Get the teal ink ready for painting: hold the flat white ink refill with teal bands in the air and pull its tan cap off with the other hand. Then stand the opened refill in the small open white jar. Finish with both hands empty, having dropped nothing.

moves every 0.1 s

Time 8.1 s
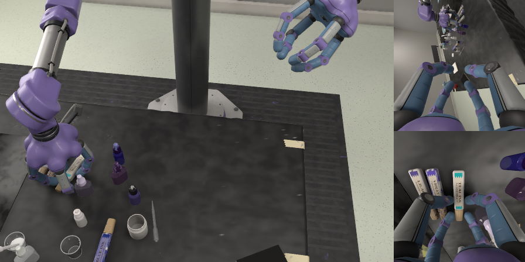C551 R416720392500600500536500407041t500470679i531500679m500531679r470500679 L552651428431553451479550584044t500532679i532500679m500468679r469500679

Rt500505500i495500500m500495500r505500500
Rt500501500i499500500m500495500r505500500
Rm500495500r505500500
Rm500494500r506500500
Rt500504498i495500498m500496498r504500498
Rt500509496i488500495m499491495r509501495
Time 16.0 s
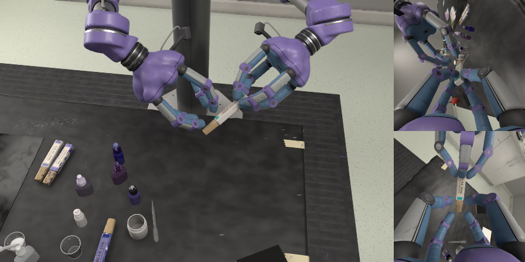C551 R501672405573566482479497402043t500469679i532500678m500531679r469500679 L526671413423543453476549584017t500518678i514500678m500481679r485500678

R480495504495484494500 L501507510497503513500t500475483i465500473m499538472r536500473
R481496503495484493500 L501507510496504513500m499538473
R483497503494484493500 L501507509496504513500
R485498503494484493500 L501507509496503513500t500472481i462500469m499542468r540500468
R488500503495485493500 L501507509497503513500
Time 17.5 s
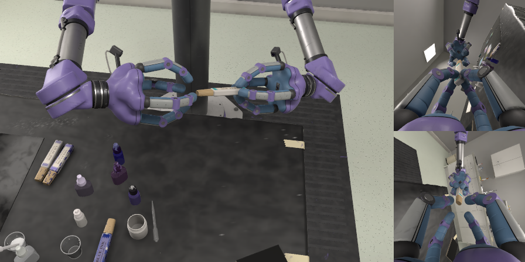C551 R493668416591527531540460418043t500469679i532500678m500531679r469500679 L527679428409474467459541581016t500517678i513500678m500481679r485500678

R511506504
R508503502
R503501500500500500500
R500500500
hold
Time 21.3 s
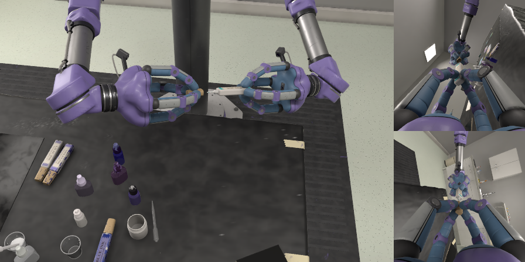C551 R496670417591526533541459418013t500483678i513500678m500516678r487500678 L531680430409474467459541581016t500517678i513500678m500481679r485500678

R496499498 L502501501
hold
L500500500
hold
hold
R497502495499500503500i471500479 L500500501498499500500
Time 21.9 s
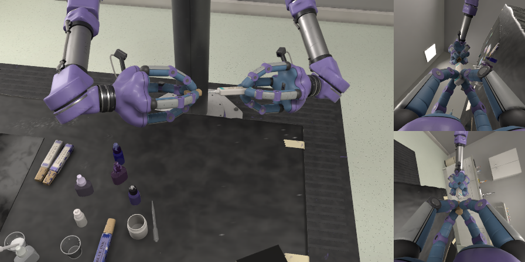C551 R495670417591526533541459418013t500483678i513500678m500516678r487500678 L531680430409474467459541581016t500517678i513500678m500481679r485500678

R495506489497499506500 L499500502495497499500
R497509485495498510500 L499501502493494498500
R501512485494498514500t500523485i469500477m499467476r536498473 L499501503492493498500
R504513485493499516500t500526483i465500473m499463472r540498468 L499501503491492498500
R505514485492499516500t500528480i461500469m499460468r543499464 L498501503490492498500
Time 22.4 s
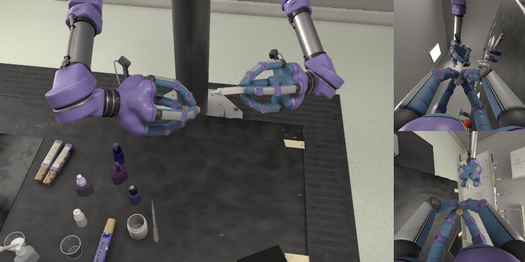C551 R495677409582548532552462424013t500483678i513500677m500515678r487500678 L531680431412472460452554569016t500517678i513500678m500481679r485500678

R504514487492498517500t500530478i460500466m499458465r545499461 L498501503490492498500
R504513488492498517500 L499501503491492498500
R505513490492498517500t501529479i460499467 L499501503491492498500
R504515492492498517500 L499501503492493498500
R504515494492499517500 L499501502494495499500t499470479
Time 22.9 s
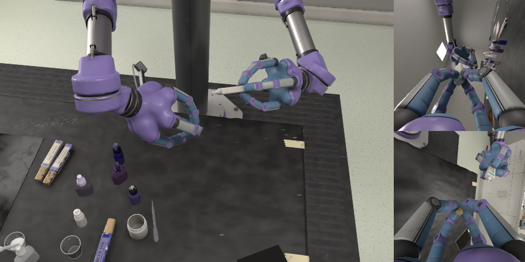C551 R496685403562574526566470431013t500483677i513500677m501515678r487501678 L530681432417469454446566553016t500517678i513500678m500481679r485500678

R503515495492499517500 L499500501496497499500t499470479
R503516495492498516500 L499501501t499470479
R503516496492498516500 Lt499470479
R503517497492498517500 Lt499470479
R503518497492498517500 Lt499470479
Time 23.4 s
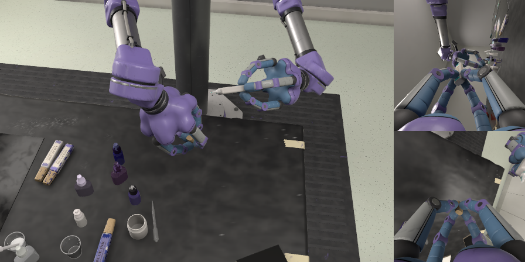C551 R497694401536592516576482437013t500483677i513500677m501515678r487501678 L530681433418468453445567550016t500517678i513500678m500481679r485500678

R503519498492498517500 Lt499470479
R503520499492498517500 Lt499470479r543500463
R503522499492498516500 Lt499470479
R503524499492498516500 Lt499470479
R502526499493499514500 Lt499470479
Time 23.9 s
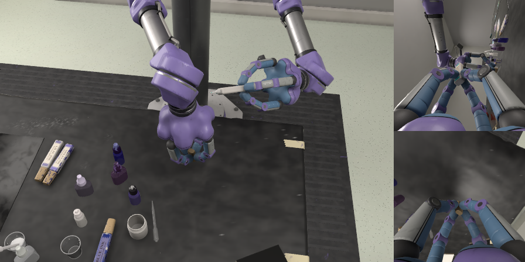C551 R497706399507600504581497442013t500483677i513500677m501515678r487501678 L530681433418468453445567550016t500517678i513500678m500481679r485500678

R502526500494499510500t501529479m498458465r545498460 Lt499470479
R501524500497499505500 Lt499470479
R501520501499500502500 Lt499471479
R500511500 Lt499471479
Rt501527481i463499471m498461468r543498463 Lt499470479i459499465
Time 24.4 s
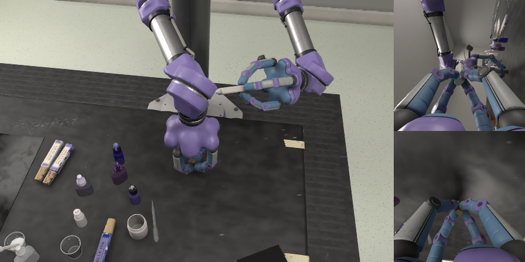C551 R497716399500600500582500442013t500483677i513500677m500515678r487500678 L530681433418468453445567550016t500517678i513500678m500481679r485500678

Rt501522486i470499479m498467476r537497472 Lt499471480
Rt501521487i472499481m498469478r535497474 Lt499471480
R500501500t501521487 Lt499471480
R500502500t501521486 Lt499471480
R500504500 Lt499471480
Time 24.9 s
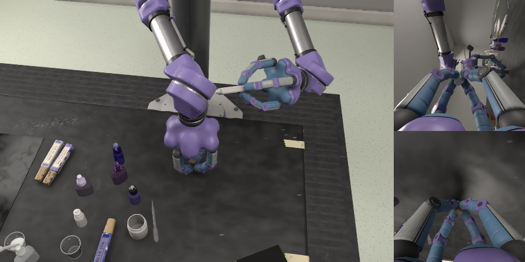C551 R497716399500600500582500442013t500482678i513500678m500515677r487500678 L530681433418468453445567550016t500517678i513499678m500481679r485500678

R500505500 Lt499471480
R500506500 Lt499471480
R500505500 Lt499471480
R500500500 Lt498471480
Rt501525484i468500476m498466474r539498469 Lt498471480
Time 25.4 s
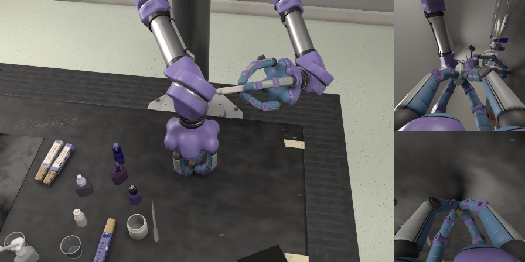C551 R497718399500600500582500442013t500482678i513500678m500515677r487500678 L530681433418468453445567550016t500517678i513499678m500481679r485500678

Rt501525484 Lt498471480
Rt501524484 Lt498471480
Rt501524484 Lt498471480
Lt498471480
Rt501523485i470499478m498468476r537498471 Lt498471480
Rt501512494i484500491m499483490r520499488 Lt498471480r544499463
Rt500499500i500501500m500500501r500500501 Lt498471480
Rt500498500i502500500m500502500r498500500 Lt498471480
Rt500496499i504500499m500504499r496500499 Lt498471480i459500465
Rt500488499i514500499m500512499r484500498 Lt498471480
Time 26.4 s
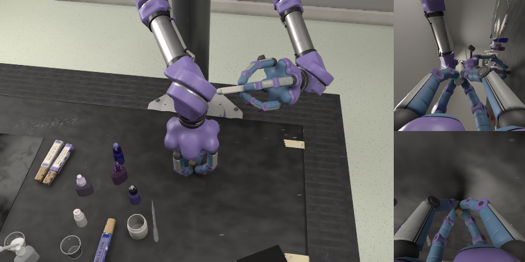C551 R497718399500600500582500442019t500479678i516500678m500518678r484500679 L530681433418468453445567550016t500517678i513499678m500481679r485499678

Rt500483500i521500500m500518500r478500499 Lt498471480
Rt500490501i515500501m500514501r484500500 Lt498471480
Rt500497501m500507501r493500501 Lt498471480
Rr499500501 Lt498471480
Ri500500501 Lt498471480
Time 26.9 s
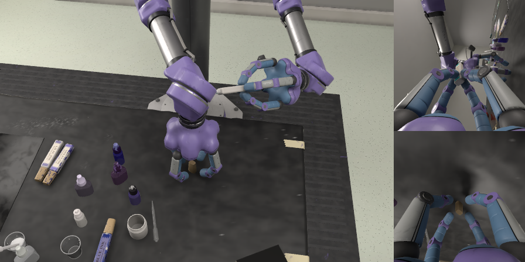C551 R497718399500600500582500442048t500466679i534500678m500534678r466500678 L530681433418468453445567550016t500517678i513500678m500481679r485499678

R500498500m500500501 Lt498471480
R500495500 Lt498471480
R500489500 Lt498471480
R500483501 Lt498471480
R500475502499500497500 Lt498471480
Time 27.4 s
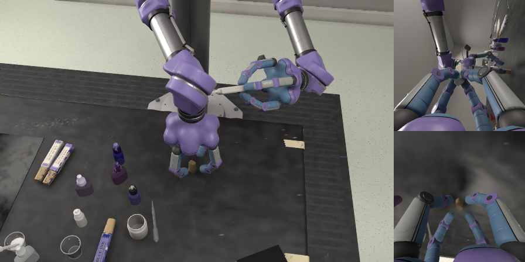C551 R497712399500600500582499442048t500466679i534500679m500534679r466500679 L530681433418468453445567550016t500517678i513500678m500481679r485499678

R499468503498500492500 Lt498471480r544500462
R497465505497500487500 Lt498471480
R496465506497500484500 Lt498471480
R496468508496499483500 Lt498471480
R496470509496499482500 Lt498471480
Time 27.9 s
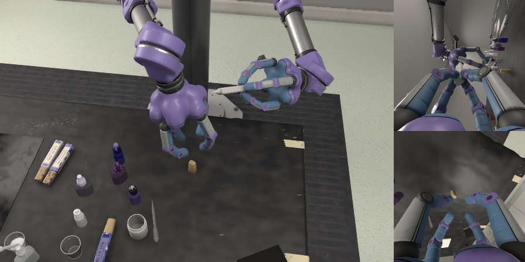C551 R496694402526596492579475444048t500466679i533500679m500534679r466500679 L530681433418468453445567550016t500517678i513500678m500481679r485500678

R496472510496500482500 Lt498471480
R496472510496500482500 Lt498471480
R496473511496499482500 Lt498471480
R496473512496499482500 Lt498471480
R497471515496499482500 Lt498471480
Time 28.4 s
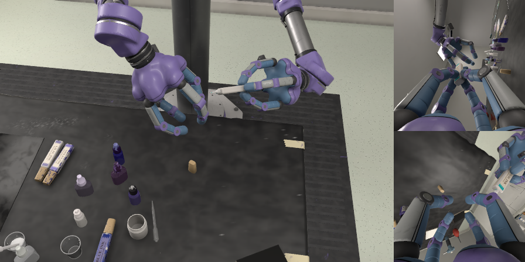C551 R495678408554583484566447448048t500466679i533500679m500534679r466500679 L530681433418468453445567550016t500517678i513500678m500481679r485500678

R499468518496499481500 Lt498471480
R506473521497499484500 Lt498471480
R518486523499500490500 Lt498471480
R528498522500500495500 Lt498471480
R529506518 Lt498471480
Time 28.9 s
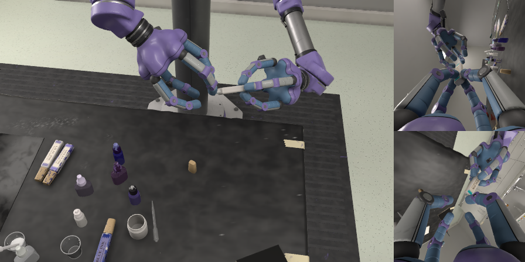C551 R504670419569570481555433450048t500466679i533500679m500534679r466500679 L530681433418468453445567550016t500517678i513500678m500481679r485500678

R524509514 Lt498471480m499546462
R520509511 Lt498471480
R516507508 Lt498471480
R512505506 Lt498471480m499546463
R507503503 Lt498471480
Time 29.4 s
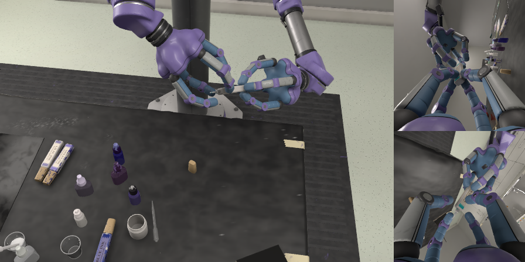C551 R513673424569570482555433450048t500466679i533500679m500534679r466500679 L530681433418468453445567550016t500517678i513500678m500481679r485500678

R502502501 Lt498471480
R500501500 Lt498471480m499546462
Lt498471480
Lt498471480
Rt500513501i496500500m500492501 Lt498471480
Lt498471480
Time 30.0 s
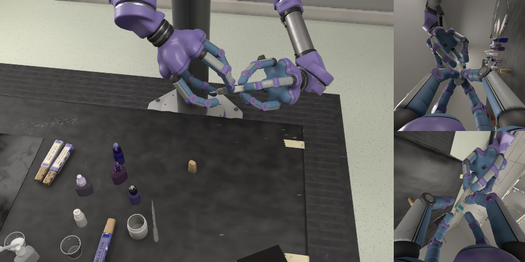C551 R513674424569570482555433450038t500473680i532500679m500531680r466500679 L530681433418468453445567550016t500517678i513500678m500481679r485500678

Rt500511500m500492501 Lt498471480
Rm500492500 Lt498471480i459499465
Rm500492500 Lt498471481m499546463
Rt500502499m500490498 Lt498471480
Rt500503498 Lt498471480
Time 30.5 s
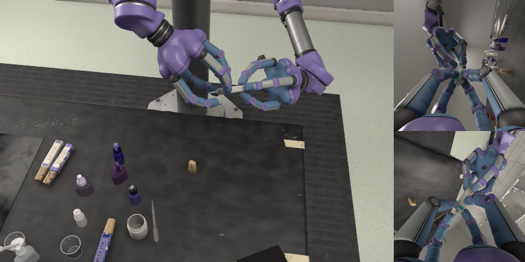C551 R513674424569570482555433450020t500480679i530500679m500519681r466500679 L530681433418468453445567550016t500517678i513500678m500481679r485500678

Rt500504498m499491497 Lt498471480m499546462
Rt500504498m499488496 Lt498471480
Rt500505498m499486495 Lt498471480
Rt500506497m499484492 Lt498471480
Rm499484491 Lt498471480
Rt500509496m499485492 Lt498471480
Lt499485491i477500485m499526484r525499483
Lt500501500i499500500m500501500r501500500
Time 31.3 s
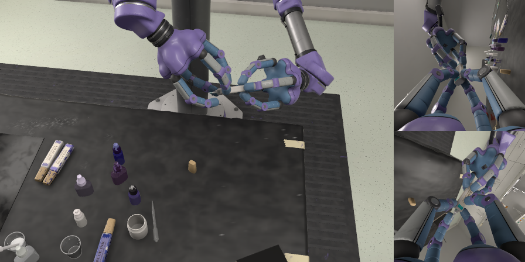C551 R513674424569570482555433450018t500479680i530500679m500517681r466500679 L530681433418468453446567550017t500517678i513500678m500481679r485500678

Lt500502500i502500500m500498500r498500500
Lt500504500i504500500m500496500r496500500
Lt500510500i513500499m500491499r488500499
Lt500515500i518500500m500487499r483500500
Lt500509501i513500501m500491500r488500501
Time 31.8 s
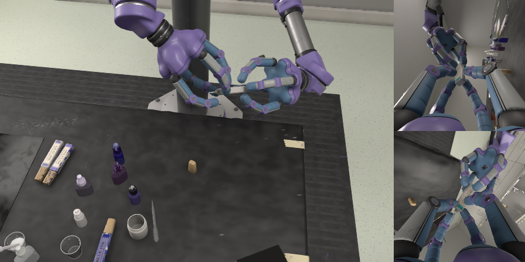C551 R513674424569570482555433450018t500479680i530500679m499517681r466500679 L530681433418468453445567550037t500529678i525500678m500472678r474500678

Lt500503500
Lt500499500
hold
R498499499 L502501501
R496498497 L505502503
R492497494 L510504506
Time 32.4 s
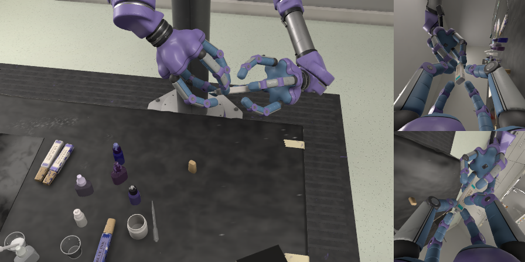C551 R513673424569570482555433450018t500479680i530500679m499517681r466500679 L531681433418468453445567550045t500532679i531500679m500468679r468500679

R486496490 L515506509
R481495484498500503500 L520508511
R476494477495500508500 L523509513
R476495472493500512500 L525510514
R478498470492500515500 L525510515
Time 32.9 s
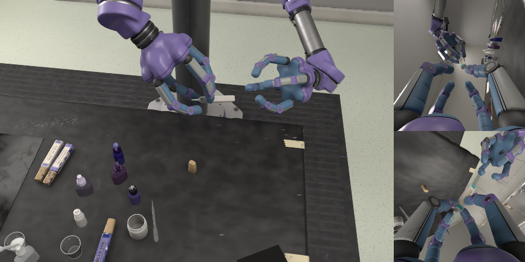C551 R503671415563574478560435453018t500479680i530500679m499516681r466500679 L540685438418468453445567550045t500532679i531500679m500468679r468500679

R482501470491500516500 L524509514
R485502471490500516500 L521508512
R487503472490501516500 L517506509
R487504473490501517500 L512505507
R487504474490501517500 L508503504
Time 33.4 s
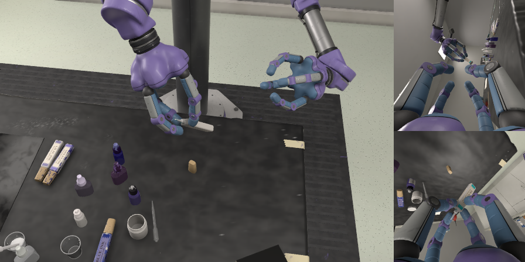C551 R492673398538585464579450464018t500479680i530500679m499517681r466500679 L552690445418468453445567550045t500532679i531500679m500468679r468500679

R487503475490500516500 L503501502
R487504476490500516500
R486504476490501517500
R486504475490501517500
R485503475490501516500
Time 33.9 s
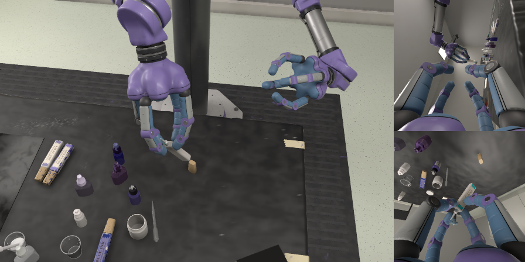C551 R484675384513586450591470471018t500479680i530500679m499517681r466500679 L553690446418468453445567550045t500532679i531500679m500468679r468500679

R484503475490501516500
R483504474490500516500
R482506472490500517500
R479507469490500517500
R479509468491500514500
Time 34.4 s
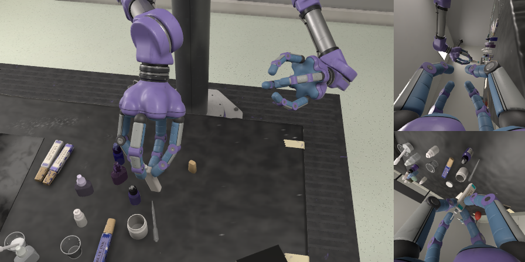C551 R473677368489576436596493474018t500479680i530500679m499517681r466500679 L553690446418468453445567550045t500532679i531500679m500468679r468500679

R479513470493500509500
R483515476496500505500
R490516485
R496512493
R499507499499500500500
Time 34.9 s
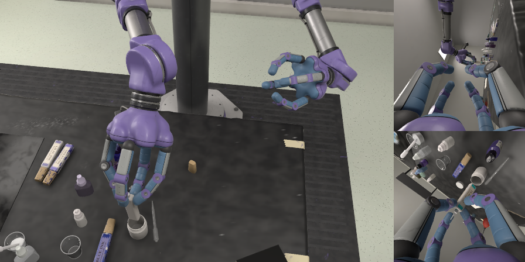C551 R465683357482571432597500475018t500479680i530500679m499517681r466500679 L553690446418468453445567550045t500532679i531500679m500468679r468500679

hold
hold
hold
hold
R502504500501500502500
R504507501501500503500
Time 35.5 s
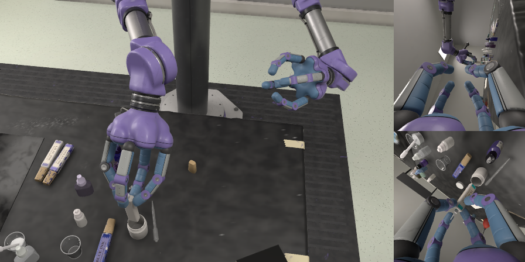C551 R465685357481571432597501475018t500479680i530500679m499517681r466500679 L553690446418468453445567550045t500532679i531500679m500468679r468500679

R504509501501500502500
R501510500
R499510499
R499510500
R500511500
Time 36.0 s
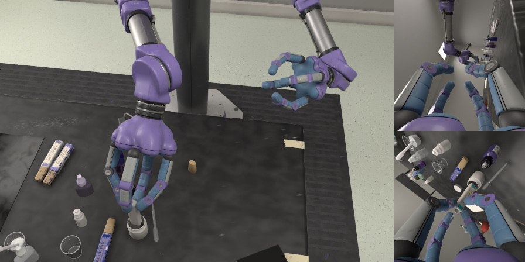C551 R466690358480571433597503475018t500479680i530500679m499517681r466500679 L553690446418468453445567550045t500532679i531500679m500468679r468500679

R500513500
R500513500
R500513500
R500512500
R500512500
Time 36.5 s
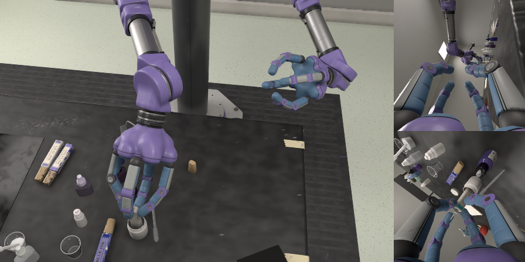C551 R466697358480571433597503475018t500479680i530500679m499517681r466500679 L553690446418468453445567550045t500532679i531500679m500468679r468500679

R500509500
R500507500
R500504500
R500504500
R500504500
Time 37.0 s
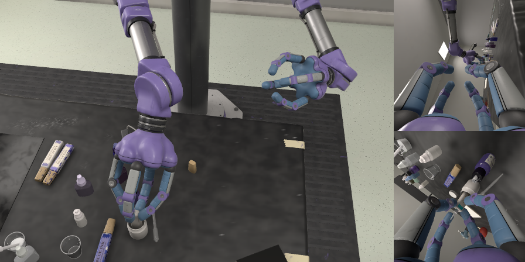C551 R466700357480571433597503475018t500479680i530500679m499517681r466500679 L553690446418468453445567550045t500532679i531500679m500468679r468500679

R500503500
hold
hold
R500502501t500489498i509500500m500508501r490500500
hold
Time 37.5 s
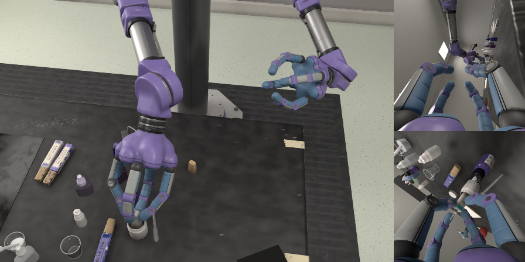C551 R466701358480571433597503475024t500474678i533500679m499518680r462500679 L553690446418468453445567550045t500532679i531500679m500468679r468500679

Rt500489498i510500500m500508501r489500500
Rt500485499i507500500m501508500r488500500
Rt500487501m501508500r487500501
Rt500492502m501508500r486500501
Rt500499501m501508499r486500500
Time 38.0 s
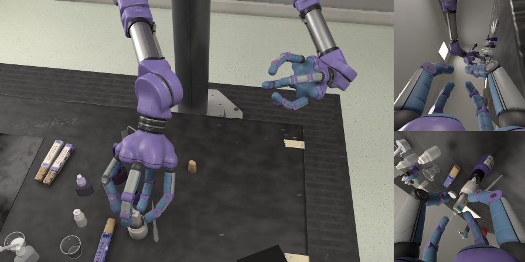C551 R466701358480571433597503475055t500456679i542500679m500531681r443500679 L553690446418468453445567550045t500532679i531500679m500468679r468500679

Rm500508499
Rt500501500m500508499
Rm500508499
hold
hold
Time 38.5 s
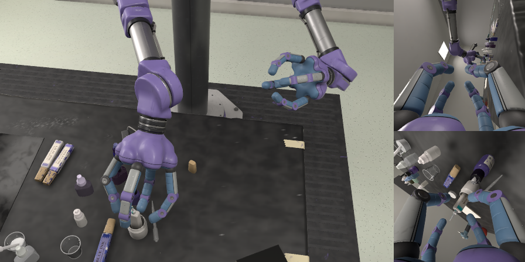C551 R466701358480571433597503475064t500458679i542500679m500541679r435500679 L553690446418468453445567550045t500532679i531500679m500468679r468500679

hold
R500494502
R501486504
R502478506
R503474508
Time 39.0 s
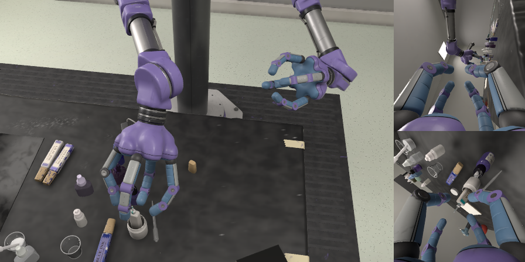C551 R467694360480571433597503475065t500458679i542500679m500542679r435500679 L553690446418468453445567550045t500532679i531500679m500468679r468500679

R503471510
R504470511
R504470513
R504470513
R504473512
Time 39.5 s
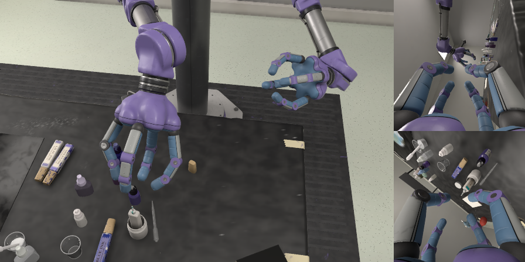C551 R468680365480571433597503475065t500458679i542500679m500542679r435500679 L553690446418468453445567550045t500532679i531500679m500468679r468500679

R504477510
R503483508
R502488506
R501494503
hold
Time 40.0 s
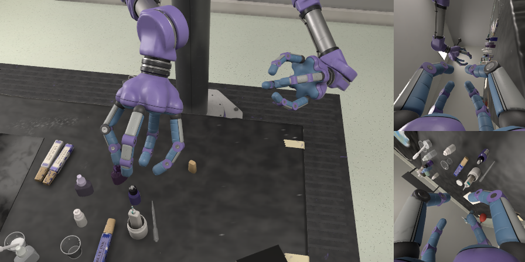C551 R470671370480571433597503475065t500458679i542500679m500542679r435500679 L553690446418468453445567550045t500532679i531500679m500468679r468500679

hold
hold
hold
hold
hold
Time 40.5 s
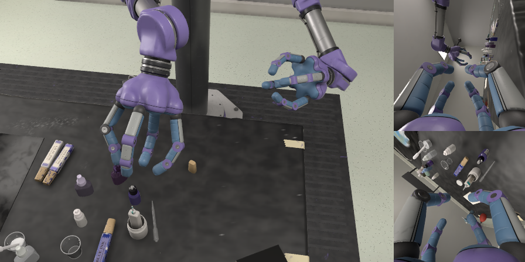C551 R470671369480571433597503475065t500458679i542500679m500542679r435500679 L553690446418468453445567550045t500532679i531500679m500468679r468500679

hold
hold
hold
hold
hold
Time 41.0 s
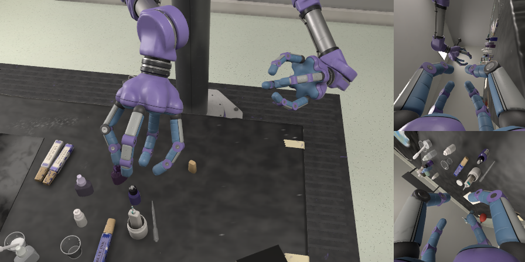C551 R470671369480571433597503475065t500458679i542500679m500542679r435500679 L553690446418468453445567550045t500532679i531500679m500468679r468500679

done
